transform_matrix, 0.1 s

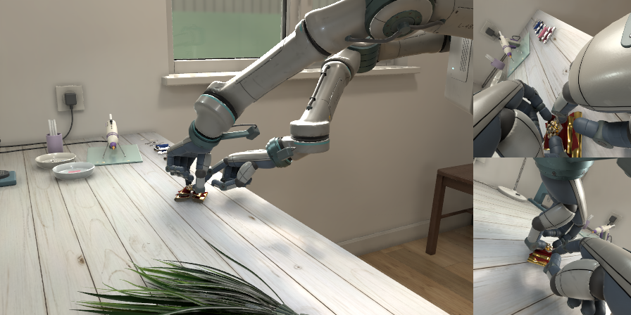R 602 194 752, 37 16 -92, 92 -23 32, 0, tips 33 78 95, 29 110 115, 5 29 74, -8 26 68, -19 28 65. L 677 209 769, 13 10 -99, -67 74 -2, 10, tips 18 -27 104, 18 -68 106, 6 -36 86, -8 -31 77, -18 -33 68. Camera 379 1056 1080, 22 -94 -26, -97 -23 0
right matrix: 0.160 0.916 0.366 0.602 0.958 -0.233 0.164 0.194 0.236 0.325 -0.916 0.752; gripper: 0.000; thumb: 0.033 0.078 0.095; index: 0.029 0.110 0.115; middle: 0.005 0.029 0.074; ring: -0.008 0.026 0.068; little: -0.019 0.028 0.065
left matrix: -0.728 -0.672 0.134 0.677 -0.665 0.740 0.101 0.209 -0.167 -0.016 -0.986 0.769; gripper: 0.010; thumb: 0.018 -0.027 0.104; index: 0.018 -0.068 0.106; middle: 0.006 -0.036 0.086; ring: -0.008 -0.031 0.077; little: -0.018 -0.033 0.068

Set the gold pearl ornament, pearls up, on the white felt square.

right matrix: 0.161 0.917 0.365 0.602 0.958 -0.233 0.164 0.194 0.236 0.323 -0.917 0.753; ring: -0.009 0.026 0.068; little: -0.018 0.029 0.064
left matrix: -0.728 -0.672 0.134 0.677 -0.665 0.740 0.101 0.209 -0.167 -0.016 -0.986 0.774; gripper: 0.009; thumb: 0.017 -0.027 0.105; index: 0.018 -0.067 0.105; ring: -0.008 -0.032 0.077; little: -0.018 -0.033 0.069
